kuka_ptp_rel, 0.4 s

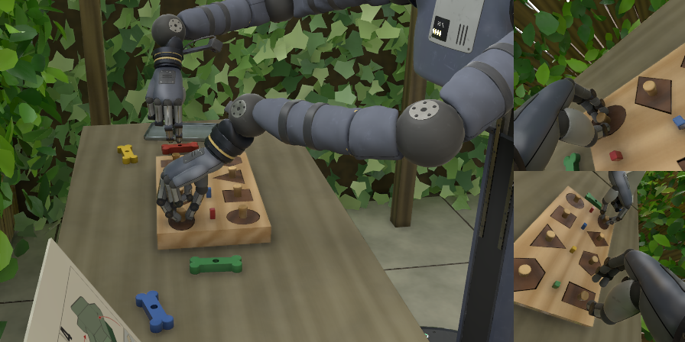R joints 59 58 -65 79 106 -63 -59, 563 -314 103, 0 0 -100, 37 93 0, 29, tips 14 25 124, 23 69 125, 6 69 125, -10 41 66, -22 39 59. L joints 63 10 -82 73 30 -57 57, 632 -53 51, 7 -4 -100, -96 29 -8, 8, tips 15 -35 124, 24 -61 126, 6 -56 125, -10 -41 56, -22 -42 51. Torso joints 721. Base. Camera 933 959 594, -37 -84 -40, -92 40 1

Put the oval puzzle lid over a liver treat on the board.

R: GRIP(29.2)
L: GRIP(16.8)
L: SET_thumb({thumb_x -0.1, thumb_y 3.3, thumb_z 0.0})
L: SET_index({index_x 0.1, index_y -0.9, index_z 0.0})
L: SET_middle({middle_x 0.0, middle_y -5.7, middle_z -0.2})
L: SET_ring({ring_x 0.2, ring_y 0.6, ring_z 2.2})
L: SET_little({little_x -0.4, little_y 1.0, little_z 1.1})
